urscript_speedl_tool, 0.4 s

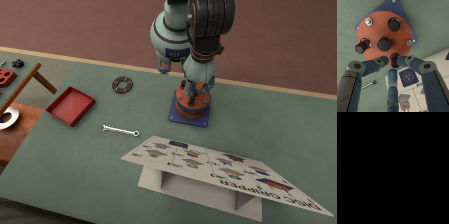R 83 442 324, 0 100 0, 27 0 -96, 18, tips 0 -17 147, 15 8 147, -15 9 146. Base. Camera 614, -2 88 48, 100 2 0

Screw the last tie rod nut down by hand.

speedl(in_tool([-0.026, -0.015, 0.000, 0.00, -0.02, -1.82]), a=5)
rq_move(223)
set_thumb([0.000, 0.000, 0.000])
set_index([0.000, 0.000, 0.000])
set_middle([0.000, 0.000, 0.000])
set_base([0.000, 0.000, 0.000])
